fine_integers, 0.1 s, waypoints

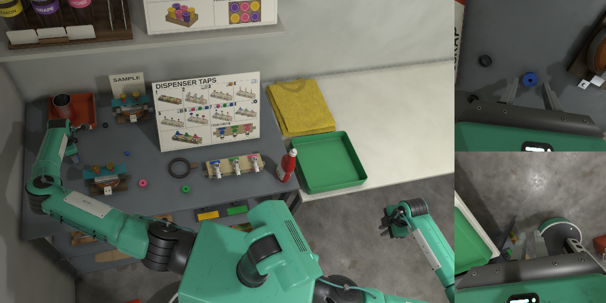R 451 -477 168, -1 0 -100, -95 -30 0, 17. L 424 810 43, 0 -1 -100, -71 -70 0, 48. Base. Camera -205 86 1453, 53 6 -85, 28 -96 10
45139,-47714,16789,25300,-18622,-98,1699,42412,81016,4259,28904,-12139,94,4809,0,0,0

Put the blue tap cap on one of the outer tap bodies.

45220,-47688,16768,25308,-18628,-112,1699,42194,81146,2560,28819,-12197,232,4809,14,20,-2
